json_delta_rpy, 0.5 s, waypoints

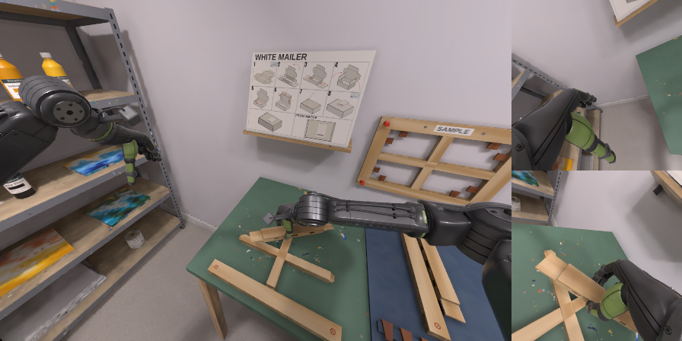R 498 -76 99, -1 -1 -100, 97 25 -1, 35, tips 15 22 124, 24 72 125, 6 72 125, -10 42 56, -22 42 51. L 502 331 337, 1 0 -100, -100 0 -1, 96, tips 15 12 123, 21 -106 124, 4 -106 125, -13 -107 122, -28 -104 102. Base. Camera 112 5 589, 84 4 -54, 5 -100 0

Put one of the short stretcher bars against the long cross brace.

{"right": {"position": {"x": 14.1, "y": 138.7, "z": -0.2}, "rotation": {"roll": 0.3, "pitch": -0.6, "yaw": 31.5}, "grip": 0.21, "thumb": {"thumb_x": 1.9, "thumb_y": 21.0, "thumb_z": -5.4}, "index": {"index_x": -1.3, "index_y": -10.8, "index_z": -2.3}, "middle": {"middle_x": -0.4, "middle_y": -9.7, "middle_z": -3.0}, "ring": {"ring_x": -0.5, "ring_y": -0.5, "ring_z": 0.6}, "little": {"little_x": 0.3, "little_y": 0.0, "little_z": -0.1}}, "left": {"position": {"x": 0.0, "y": 0.2, "z": 0.3}}}
